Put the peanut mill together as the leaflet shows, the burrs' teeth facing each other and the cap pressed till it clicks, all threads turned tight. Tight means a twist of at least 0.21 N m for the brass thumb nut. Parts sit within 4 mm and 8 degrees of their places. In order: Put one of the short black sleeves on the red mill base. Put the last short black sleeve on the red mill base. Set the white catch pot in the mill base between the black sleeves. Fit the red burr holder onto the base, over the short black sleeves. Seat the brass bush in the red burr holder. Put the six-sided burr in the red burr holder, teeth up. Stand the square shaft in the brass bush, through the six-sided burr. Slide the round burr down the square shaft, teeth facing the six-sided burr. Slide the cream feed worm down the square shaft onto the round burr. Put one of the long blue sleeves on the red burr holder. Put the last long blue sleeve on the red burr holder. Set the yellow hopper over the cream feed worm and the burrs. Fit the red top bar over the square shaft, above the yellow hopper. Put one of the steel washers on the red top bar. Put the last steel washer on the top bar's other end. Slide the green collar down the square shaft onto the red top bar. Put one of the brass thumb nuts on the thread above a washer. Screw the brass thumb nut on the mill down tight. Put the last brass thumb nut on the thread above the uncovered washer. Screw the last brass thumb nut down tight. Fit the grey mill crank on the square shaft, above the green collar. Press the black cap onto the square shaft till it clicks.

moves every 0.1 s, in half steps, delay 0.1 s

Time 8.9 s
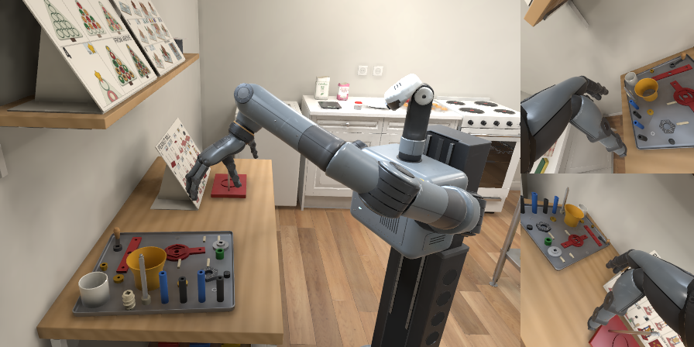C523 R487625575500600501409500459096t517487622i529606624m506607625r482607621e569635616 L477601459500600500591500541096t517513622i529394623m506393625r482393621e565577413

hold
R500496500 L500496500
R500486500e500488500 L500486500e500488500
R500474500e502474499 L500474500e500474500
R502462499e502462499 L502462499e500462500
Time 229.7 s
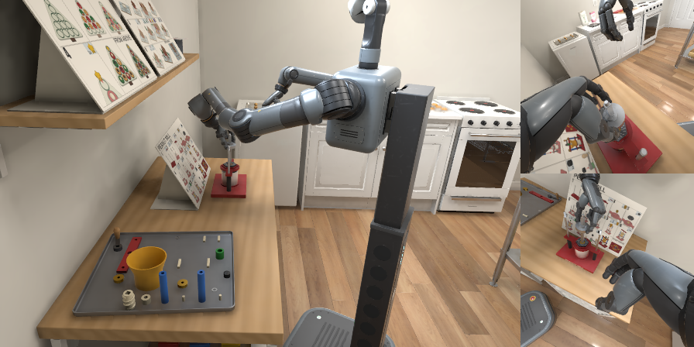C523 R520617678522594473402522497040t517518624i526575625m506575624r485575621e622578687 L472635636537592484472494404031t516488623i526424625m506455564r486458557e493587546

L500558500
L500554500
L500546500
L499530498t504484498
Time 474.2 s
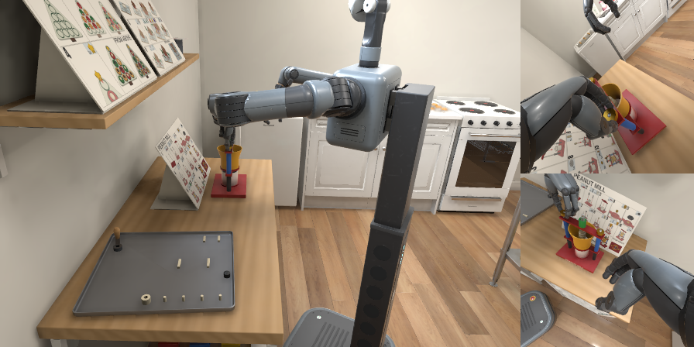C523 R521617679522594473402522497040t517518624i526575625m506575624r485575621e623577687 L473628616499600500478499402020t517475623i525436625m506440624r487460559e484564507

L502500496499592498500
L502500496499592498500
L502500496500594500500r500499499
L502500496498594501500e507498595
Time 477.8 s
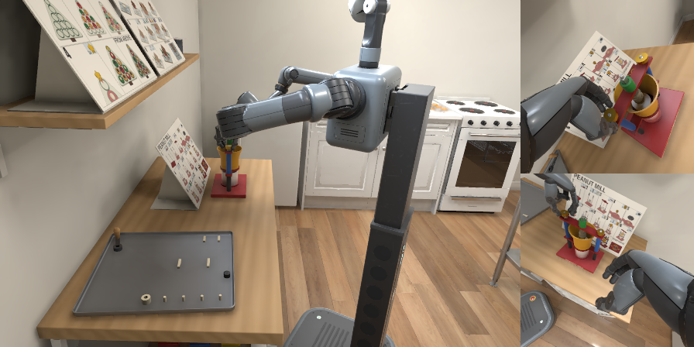C523 R521617678522594473402522497040t517518624i526575625m506575624r485575621e622577687 L472629616500600499594500467030t516477623i526430625m506431624r487460564e485576516

L501498502501422502500e505526570
L501498502501446502500t501497500
L501500502498476501500
L502500499t501497500
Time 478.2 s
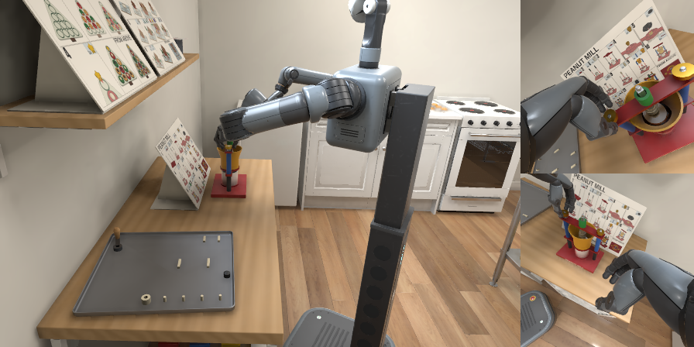C523 R521617679522594473402522497040t517518624i526575625m506575624r485575621e623578687 L473628616499600499600501507030t516477624i526430625m506431624r487460565e486580527

hold
L499500498500500500500t501497500
Lt500499500i499506500m500504501r500500502
L498500501502504499500
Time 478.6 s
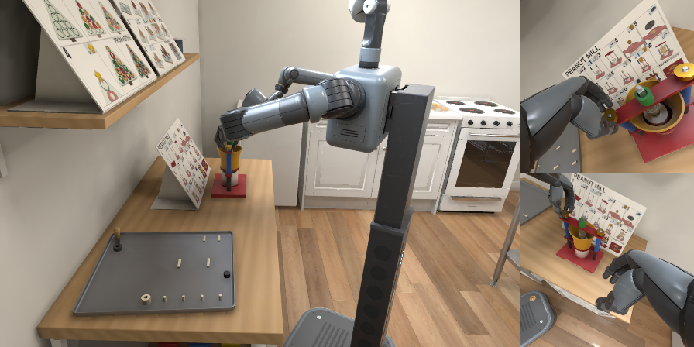C523 R521617678522594473402522497040t517518624i526575625m506575624r485575621e623578687 L473628615499600499600501507029t517477624i526431625m506431624r487460565e486580527

L500500500502508499500t499500500i499506500m500505500r500500501
L500500500500514500500i499506500m500506500
L500500500500522500500i500502500m500506500
L502500499500534500500m500506500
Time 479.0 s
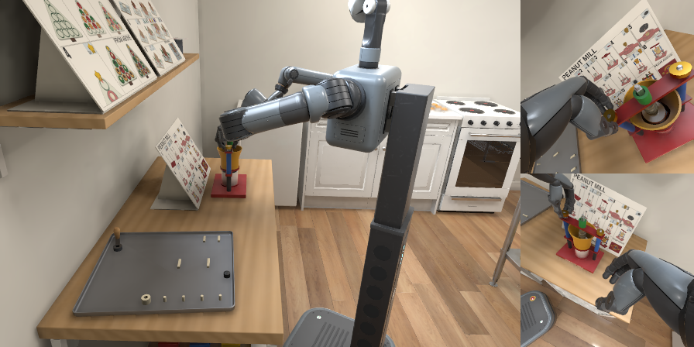C523 R521617678522594473402522497040t517518624i526575625m506575624r485575621e623578687 L472628616499600500600501499024t517478624i525437626m506437625r487460567e486580525

L502500499500552500500t500493499i500504499m500501499
L503500501501574497500t501486497i499508497m500503497r500500498e496470437
L503500501501588497500t502479495i499511497m500506496r500500497
L502500499502592499500t502479494i499512496m500509496
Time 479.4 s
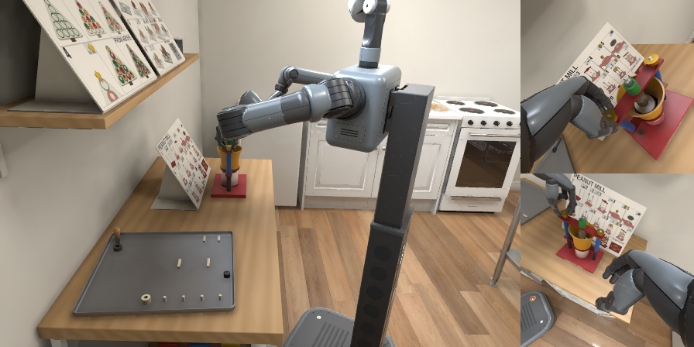C523 R521617678522594473402522497040t517518624i526575625m506575624r485575621e622577687 L473628616500600499589499455022t517476624i525437625m506438625r487460566e485576515

L502500499503592501500r500500497e503460447
L502500499500592500500t501481495r500500497
L502500499500590500500t501482495
L502500499502582499500r500500497e494446499
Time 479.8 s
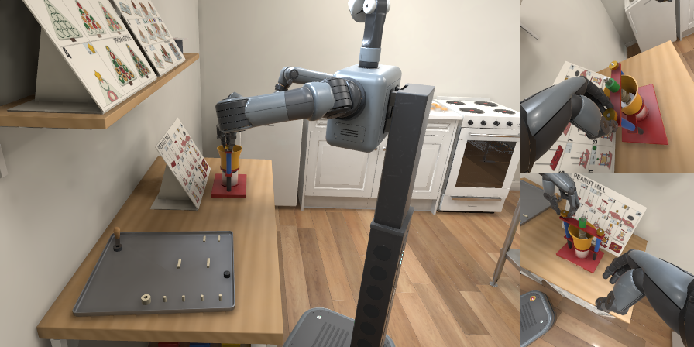C523 R521617678522594473402522497040t517518624i526575625m506575624r485575621e623577687 L473629616500600499539499408021t517475623i525437625m506438625r487460562e485567504

L500500500501576497500
L499500498499572498500
L499500498500572500500r500499497
L499500498500578500500
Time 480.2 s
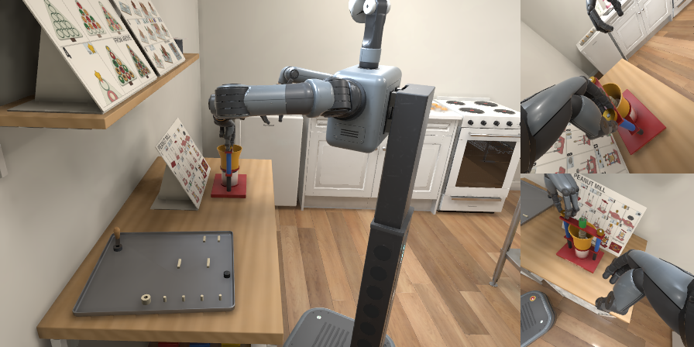C523 R521617678522594473402522497040t517518624i526575625m506575624r485575621e623578687 L473629616500600500483500402021t517475623i525437625m506438625r487460560e484558507

L501500497499586498500
L501500497499592498500
L502498499499594498500r500498499
L501498497499594498500e503514592
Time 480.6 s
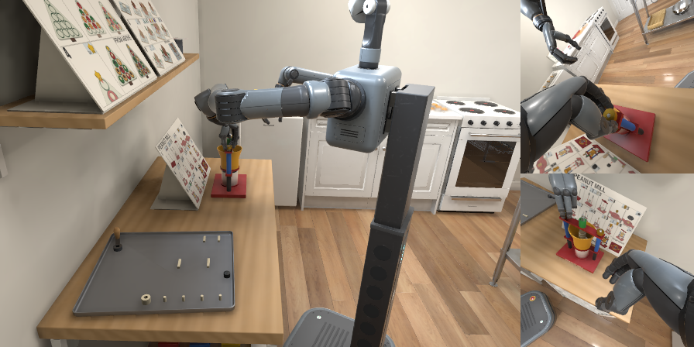C523 R521617678522594473402522497040t517518624i526575625m506575624r485575621e623578687 L474629616500600501426500433021t517475623i525437625m506438625r487459557e483564518

L501500497499592498500
L501498497498588501500e513494593
L501498497498574501500
L501498497497552499500
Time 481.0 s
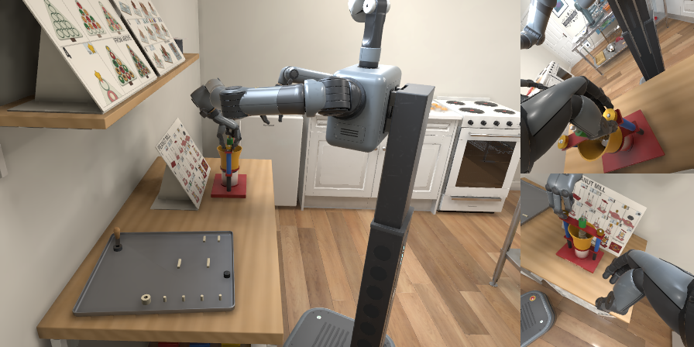C523 R521617678522594473402522497040t517518624i526575625m506575624r485575621e622577687 L474628616501600501400501493021t517475623i525438625m506438625r486457556e484566537

L500498500497524499500t500484496i499511497m500508497
Lt500487497i499509497m500506497
hold
hold
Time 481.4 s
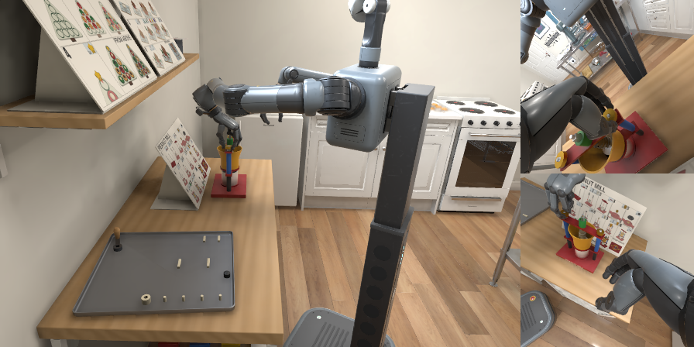C523 R521617678522594473402522497040t517518624i526575625m506575624r485575621e622577687 L474628615501600500401501510021t516475624i525438625m506438625r486457556e486566544

hold
hold
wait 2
L500496500501490502500t501493499i500505499m500504499e495494489
L501496502501478502500t500499500i500501500m500501500
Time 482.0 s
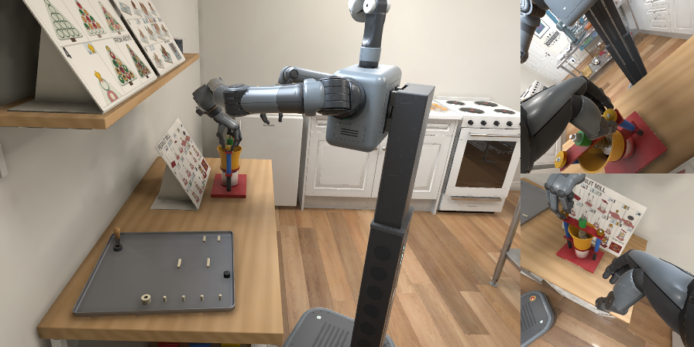C523 R521617678522594473402522497040t517518624i526575625m506575624r485575621e622577687 L474628615501600499400501510021t516475624i525438625m506437624r486457556e486566544

L501498502500460500500t500501500i500499500m500499500
L501498502502442499500t500501500i500499500m500499500e486496443
L500498500502422499500t500502500i500498500m500498500
L500500500500406500500t500502500i500498500m500497500e488488404
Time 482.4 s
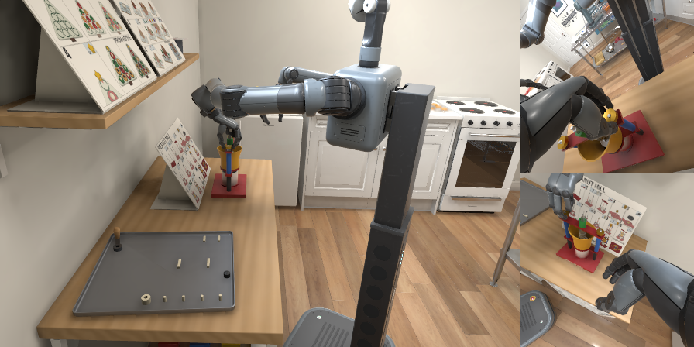C523 R521617678522594473402522497040t517518624i526575625m506575624r485575621e623577687 L474628616500600500402500480025t516477624i525435625m506436625r486457556e484565536

L500500500500398500500t500503499i500498499
L499500498502398499500t500501500i500497500m500496500r500501502
L500500500502408499500t500498500i500496500r500502504e504460427
L500502500502420499500i500497500r500501505e505446455
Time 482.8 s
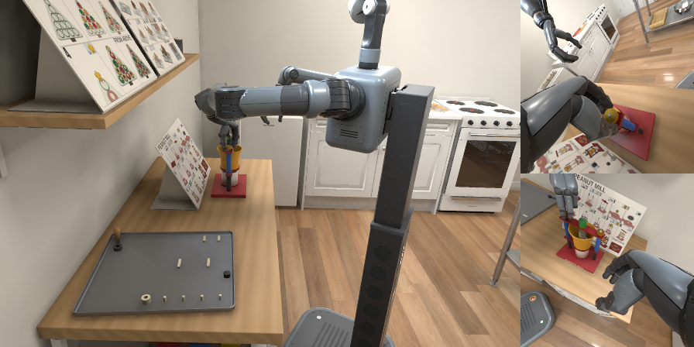C523 R520617678522594473402522497040t517518624i526575625m506575624r485575621e622578687 L473628616500600499441499419030t516480623i525433625m506433625r486457556e483561516

L500500500502426499500t501497500r500501505
L500502500501432502500r500501505
L503502501501438502500r500501505e505484481
L503500501502438499500t501498500
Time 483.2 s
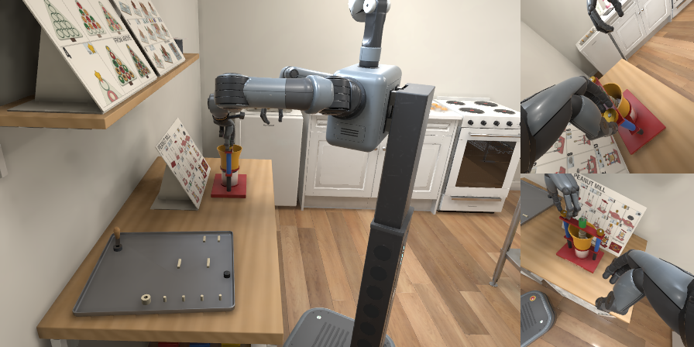C523 R521617678522594473402522497040t517518624i526575625m506575624r485575621e622577687 L473628616500600499501499400030t516477624i526430625m506431625r487459563e484551508

L502502499500428500500
L499502498500418500500
L498500501501410502500
L498500501501404502500e494536539
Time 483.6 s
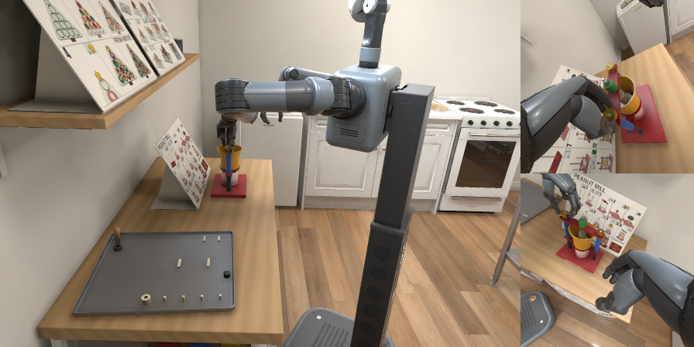C523 R521617678522594473402522497040t517518624i526575625m506575624r485575621e622577687 L473628616501600499547499412029t517476624i526430625m506431625r487459566e484557506

L499500503501398502500t500499500
L498502501498396501500e494528581
L499502498497406499500
L500500500498424501500
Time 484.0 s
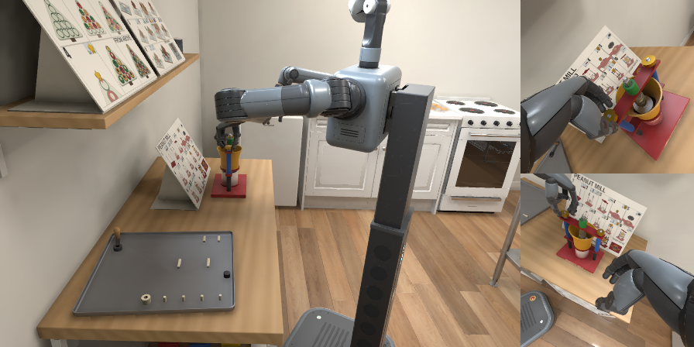C523 R521617678522594473402522497040t517518624i526575625m506575624r485575621e622577687 L473628616501600501595500469030t517477624i526430625m506431625r487459566e483564518

L499500498497450502500
L501502497496478500500
L501500497497494499500
hold
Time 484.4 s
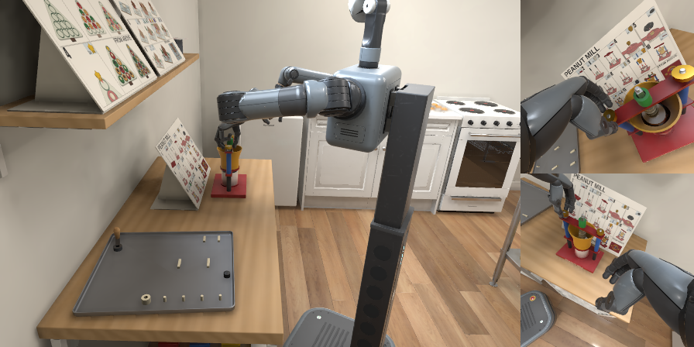C523 R521617679522594473402522497040t517518624i526575625m506575624r485575621e623577687 L473628616500600500600500507029t517476624i526430625m506431625r487459566e483568528

hold
Lt500498499
L500502500
hold
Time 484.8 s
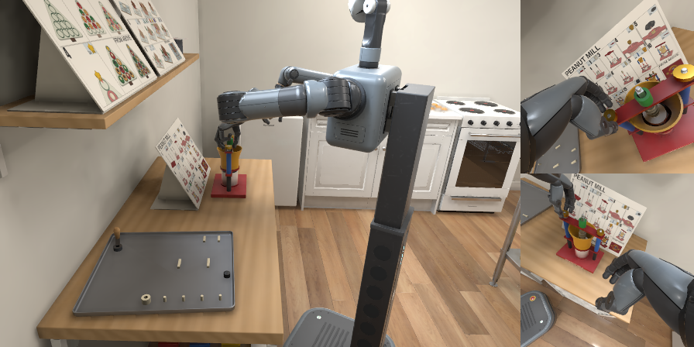C523 R521617678522594473402522497040t517518624i526575625m506575624r485575621e623577687 L473628616500600499600500508029t517476624i526430625m506431625r487459566e483568528

L499502498
hold
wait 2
L499500498500504500500t500501501i499506500m500506500r500500501
L499500498500508500500
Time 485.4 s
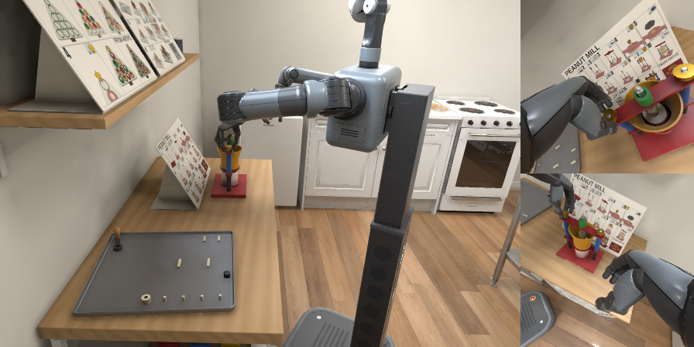C523 R521617678522594473402522497040t517518624i526575625m506575624r485575621e623577687 L473628616500600499600500507029t517476623i526430625m506431625r487459566e483568528

L499500498500512500500t500501500i499506499
L499500498500518500500i499507500m500506500
L500500500500530500500m500506500e497484476
L503500501502544499500i500500499m500506500
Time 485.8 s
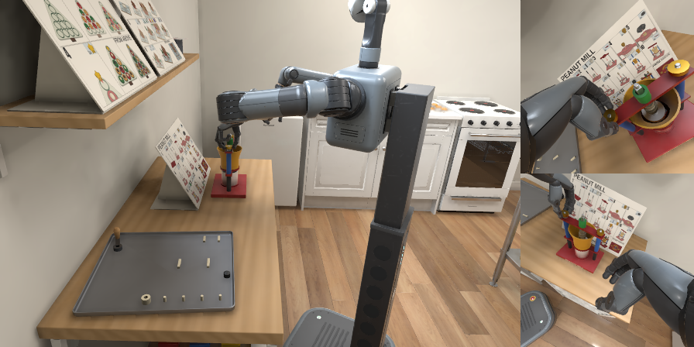C523 R520617678522594473402522497040t517518624i526575625m506575624r485575621e622577687 L472628616500600499600500491024t517479624i525438626m506439626r487459567e483566524

L503500501502564499500t500491499i500503498m500502498r500500499
L503500501502582499500t500485497i500506497m500504496r500500497e502478435
L503500501502590499500t501479495i499510497m500507495
L503498501500592500500r500500497
